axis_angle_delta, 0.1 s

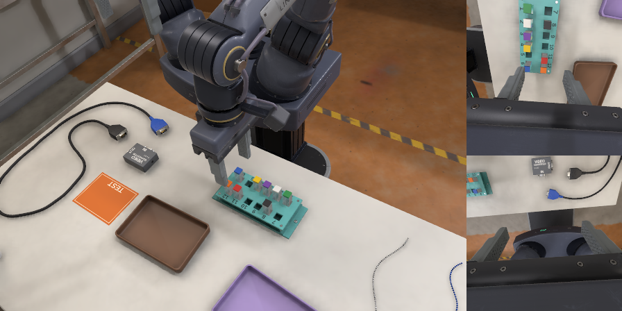R 375 40 291, 0 0 -100, 0 -100 0, 110. L 447 284 118, 0 0 -100, 100 0 0, 57. Camera 754 567 628, -48 -44 -76, -57 82 -11

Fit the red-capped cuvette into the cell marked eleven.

right position: 0.0 0.0 0.0; rotation: 0.68 -0.73 -0.01 0.1
left position: 0.0 0.0 3.0; rotation: 0.42 0.91 0.01 0.1; gripper: 7.1
